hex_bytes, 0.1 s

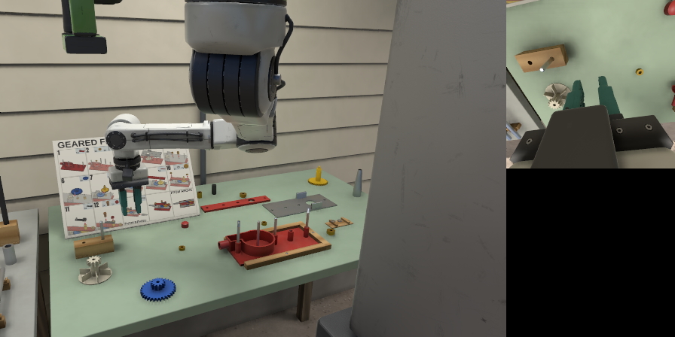R -319 480 987, 1 100 0, 89 0 46, 26. Base. Camera 609, 1 33 94, 100 -4 0

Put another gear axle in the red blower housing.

8686FF803800800800BA2800800800
